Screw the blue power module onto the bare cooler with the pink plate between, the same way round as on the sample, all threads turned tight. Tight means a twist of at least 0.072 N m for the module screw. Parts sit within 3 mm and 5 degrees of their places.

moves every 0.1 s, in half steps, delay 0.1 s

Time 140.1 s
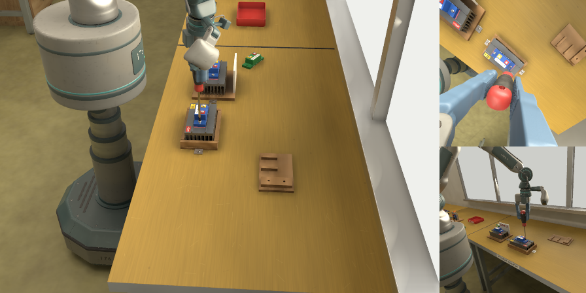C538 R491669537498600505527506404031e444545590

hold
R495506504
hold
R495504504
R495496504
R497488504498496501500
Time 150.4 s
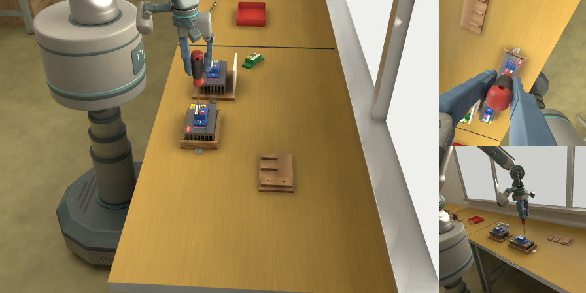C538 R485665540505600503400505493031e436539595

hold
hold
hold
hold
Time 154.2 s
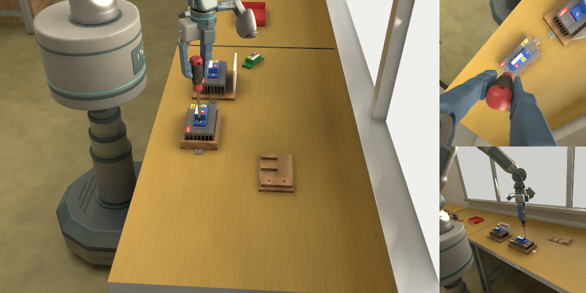C538 R491669543495600498595505531031e444542596

R503500488496618500500
R499500487496616502500
R496500486496616502500
R491500486496616502500
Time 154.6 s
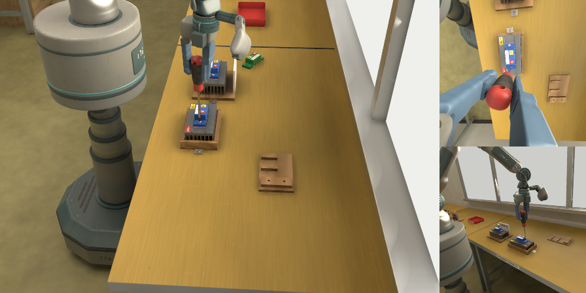C538 R492669540495600503585506448031e445544593

R488500488496612502500
R488500493497592504500
R489500496499568503500
R493492499499536503500
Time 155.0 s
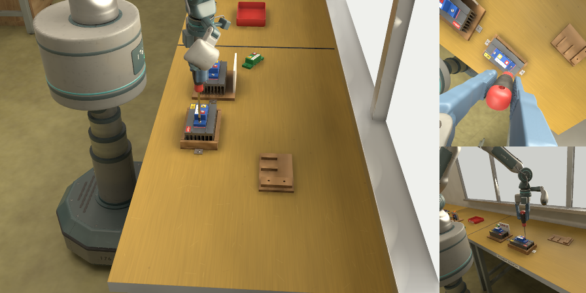C538 R491670538498600505527506404031e444545591

R496486502499508503500
R500486504499478503500
R503490507498450501500
R504492514500420500500
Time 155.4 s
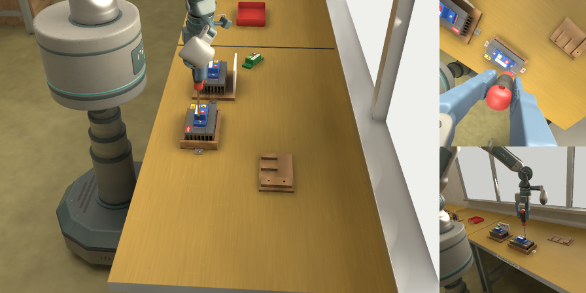C538 R491668538496600505529506404031e443544591

R503492516502398499500
R501492517501388497500
R500492518501386497500
R496494520500386500500
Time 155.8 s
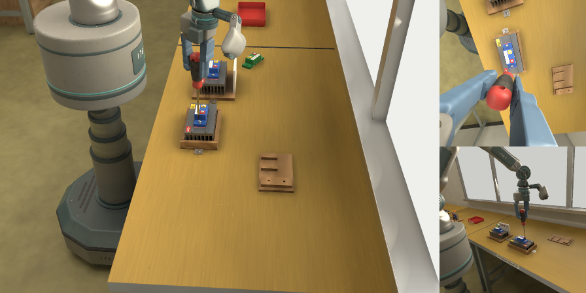C538 R492667541495600501587505451031e444543594

R492494517500386500500
R490494516502386499500
R489494514502386499500
R485494511502386499500
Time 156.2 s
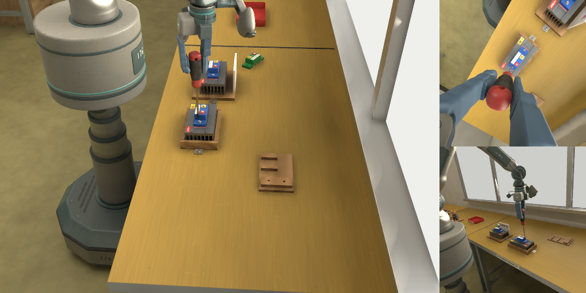C538 R490666544496600496594505535031e442540598

R485494509502386499500
R485494505500384500500
R483494501500384500500
R484496499501386502500
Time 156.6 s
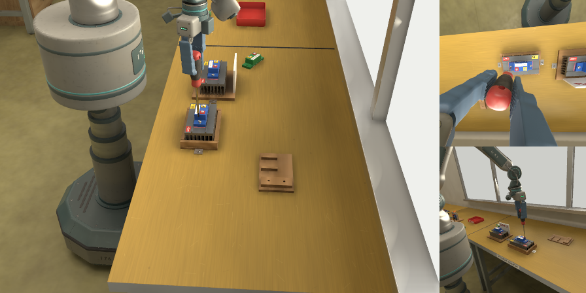C538 R488666545501600494534505594031e439537600

R485496496501386502500
R488496493500384500500
R489496492500384500500
R493496490500384500500
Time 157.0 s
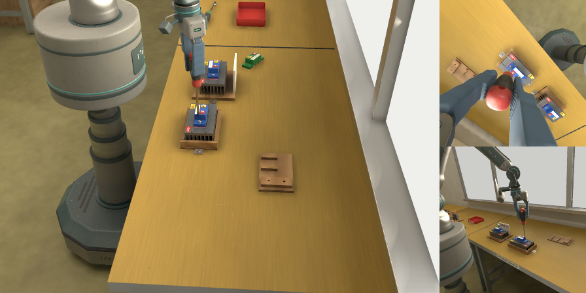C538 R485666543504600496450505587031e436537600

R497496488500384500500
R499496487500386500500
R502496490500390500500
R504496494500408500500
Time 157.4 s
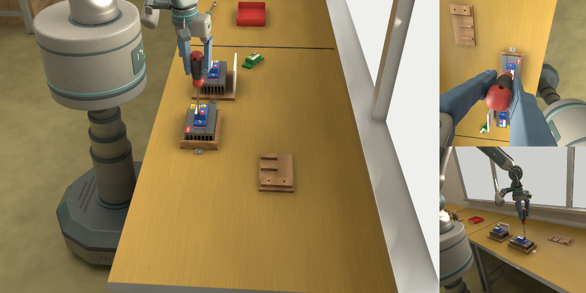C538 R484665540506600501402505519031e436538597

R503496496499434498500
R501496497499464498500
hold
hold
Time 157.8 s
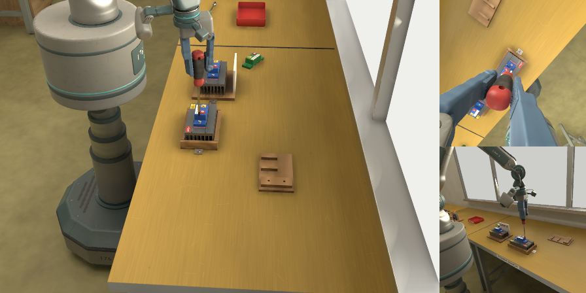C538 R485665539505600503403506477031e437539595

R497498504
hold
R499496503500498500500
hold
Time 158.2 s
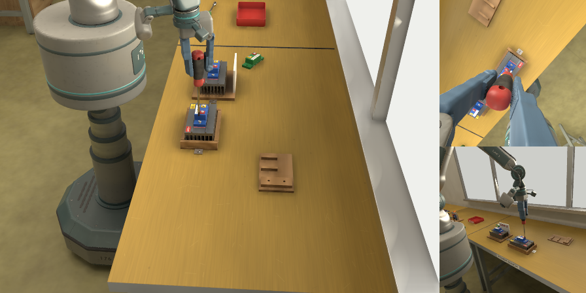C538 R485665539505600503403506477031e437539595

hold
hold
R498504496
R501510493
R500512496
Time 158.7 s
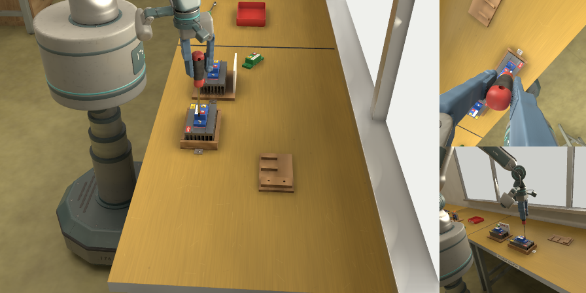C538 R485666539505600503403505476031e437540594

R498508501
R498508505
R498506505
R499506503
